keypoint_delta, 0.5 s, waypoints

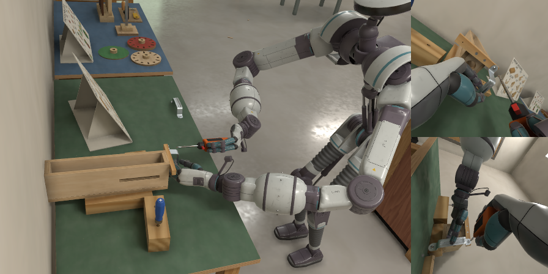R 135 926 1178, -94 14 -33, 22 -49 -84, 36, tips 13 30 152, 29 83 155, 7 88 154. L 21 991 1135, -44 26 86, 89 0 45, 9, tips 21 -43 153, 29 -72 155, 6 -73 155. Base. Camera 1888, 8 60 80, 99 -13 0

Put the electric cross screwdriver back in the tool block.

R496500498503494487496509512t505537488i500476492m500486496 L501500500495499499505499504t500493500i501499499m500499499 B500500500
